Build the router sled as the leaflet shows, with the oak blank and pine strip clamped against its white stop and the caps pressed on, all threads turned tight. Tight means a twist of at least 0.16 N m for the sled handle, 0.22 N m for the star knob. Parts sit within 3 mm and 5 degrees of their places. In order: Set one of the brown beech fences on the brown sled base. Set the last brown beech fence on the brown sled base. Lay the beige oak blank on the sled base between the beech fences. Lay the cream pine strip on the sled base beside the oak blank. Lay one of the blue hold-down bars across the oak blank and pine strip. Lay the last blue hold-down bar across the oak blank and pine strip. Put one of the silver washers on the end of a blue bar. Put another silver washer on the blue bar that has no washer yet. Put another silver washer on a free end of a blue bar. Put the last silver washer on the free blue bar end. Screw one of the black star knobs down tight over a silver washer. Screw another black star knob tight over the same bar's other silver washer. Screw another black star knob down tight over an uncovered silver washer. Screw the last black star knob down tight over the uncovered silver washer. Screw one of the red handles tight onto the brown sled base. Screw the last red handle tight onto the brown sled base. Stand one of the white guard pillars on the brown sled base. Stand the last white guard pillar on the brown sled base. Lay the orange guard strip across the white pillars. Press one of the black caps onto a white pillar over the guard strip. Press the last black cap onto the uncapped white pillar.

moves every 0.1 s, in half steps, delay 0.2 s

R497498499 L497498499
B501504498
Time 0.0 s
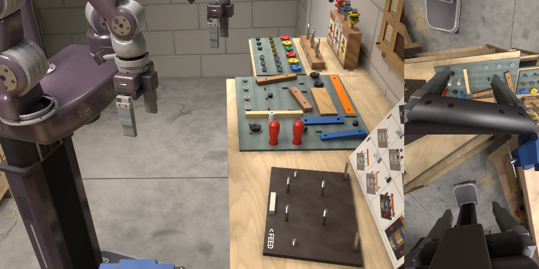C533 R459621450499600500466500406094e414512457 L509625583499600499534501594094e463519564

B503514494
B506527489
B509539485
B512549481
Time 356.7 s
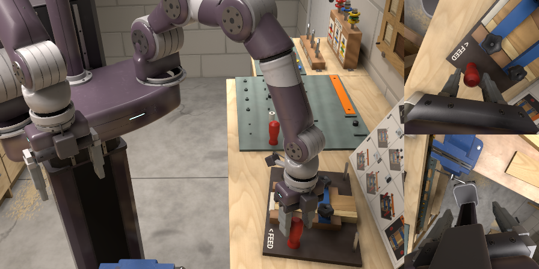C533 R434621398499600501416500445094e400514434 L544677420500600501591500540049e518560446

L498498501500502500463
hold
hold
hold
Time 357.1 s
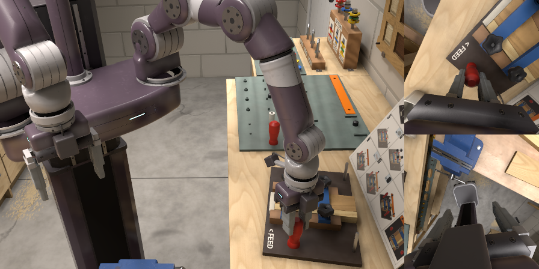C533 R434621398499600501416500445094e400514433 L544677420500600501592500540032e518560446

L498500501500524500500
L498502501500550500500
L498504501500572500500
L498504501500586500500
L498504501500592500500
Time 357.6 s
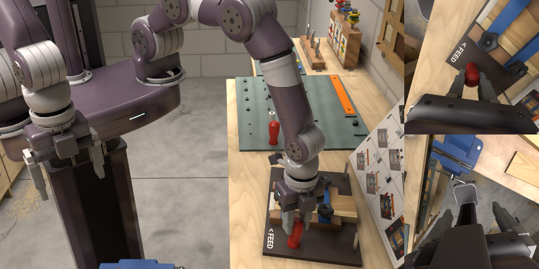C533 R434621398499600501416500445094e401514433 L544677420500600501599500516032e518560446

L498504501500594500500
L498504501500596500500
L498504501500596500500
L498504501500594500500
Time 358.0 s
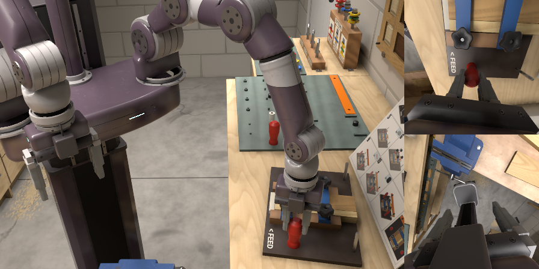C533 R434621398499600501416500445094e401515433 L544677420500600501586501449032e518560447

L498504501500592500500
L498504501500578500500
L498504501500562500500
L498504501500536500500
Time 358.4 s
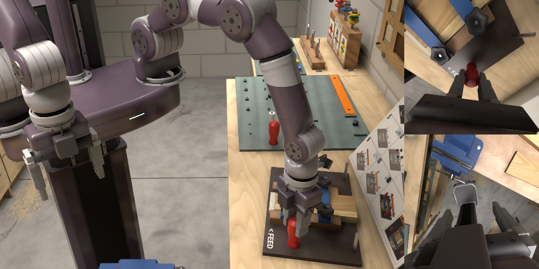C533 R434621398499600501416500445094e401515433 L544677420500600500535500406032e518560447

L498504501500514500500
hold
hold
L501504502500506500519
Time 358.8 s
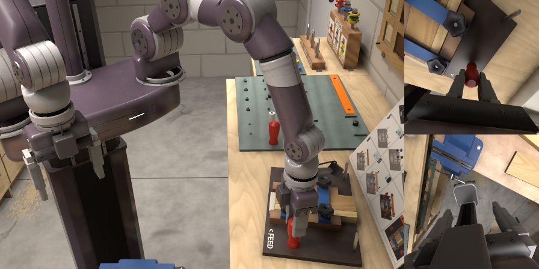C533 R434621398499600501416500445094e401515433 L544677420499600500516501401031e518560447

hold
L498502501
hold
L496496502
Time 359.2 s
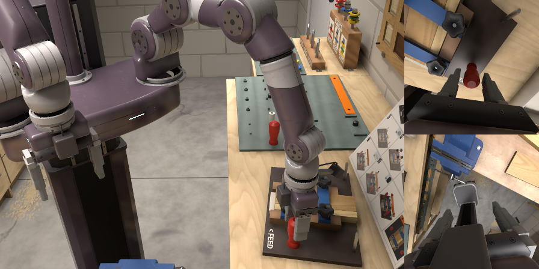C533 R434621398499600501416500446094e401515433 L544678420499600501514501401050e519561446

hold
hold
hold
hold
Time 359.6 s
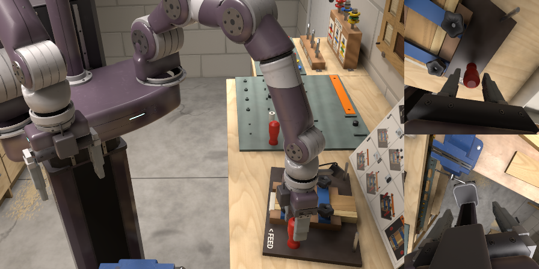C533 R434621398499600501416500445094e400514434 L544678420499600501513501401050e518561447

hold
L498490501
L498480501
L499466503
L498452505500498500500
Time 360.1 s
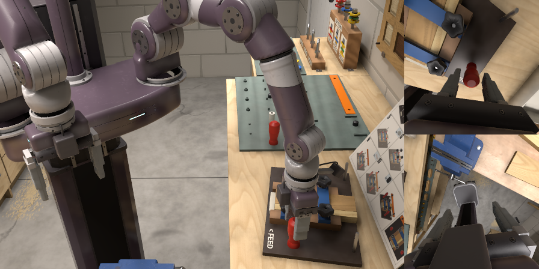C533 R434621398499600501416500445094e400514434 L544676420499600501513501401050e518559447

L497448515500488500500
L500450530500476500503
L500460550500462500500
L501472568500448500500
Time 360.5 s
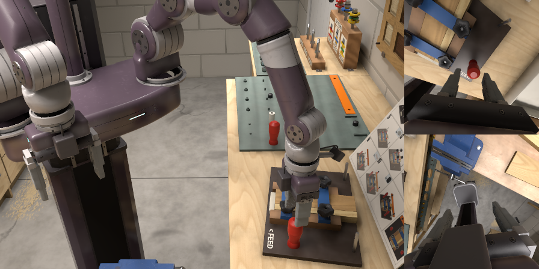C533 R434621398499600501416500445094e400514433 L544666424500600500523500403053e516550451

L503482580500438500500
L503486585500432500500
L502488588500430500500
L501490589500432500500
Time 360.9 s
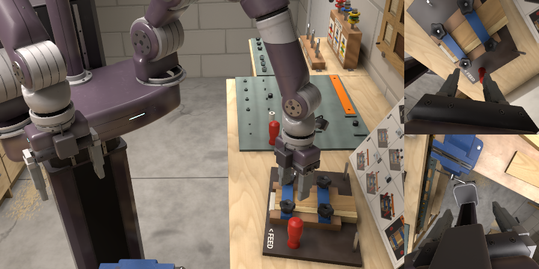C533 R434621398499600501416500445094e401514433 L545661440500600499562499422053e517543461

L502492590503432501500
L502494588503432501500
L502494588500430500500
L501496589500430500500
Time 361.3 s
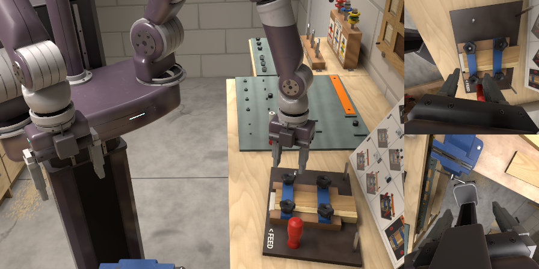C533 R434621398499600501416500445094e401515433 L546659459500600500593500463053e519539472

L502498590503430501500
L502498590503430501500
L501500589500432500500
L502502588500432500500
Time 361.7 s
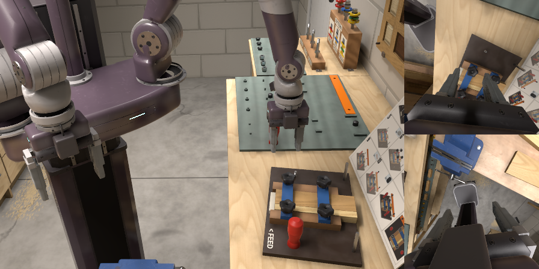C533 R434621398499600501416500445094e401515433 L546659478500600500599500516053e520537484

L501504589503432501500
L501506589503430501500
L502506588502430499500
L503508589502430499500
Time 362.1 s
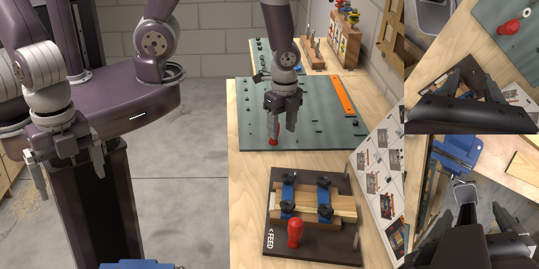C533 R434621398499600501416500445094e401515433 L547660496500600499578501563053e522537497

L501510589500432500500
L500510587500432500500
L500510580503438501500
L502510570503446501500
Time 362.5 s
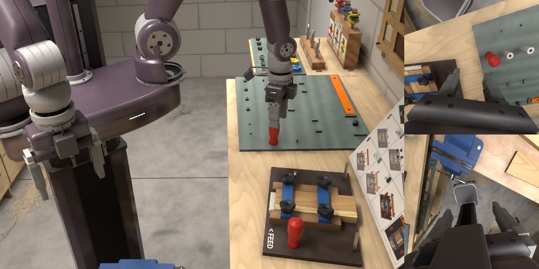C533 R434621399499600501416500446094e401515433 L548662515500600499536501593053e522539510

L502508549502460499500
L501504531502476499500
L499502514502490499500
hold
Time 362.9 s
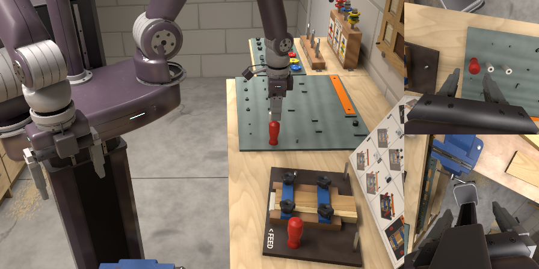C533 R434620399499600501416500445094e401515433 L548664527500600499506501600053e523542517

L498498501
hold
hold
hold
hold
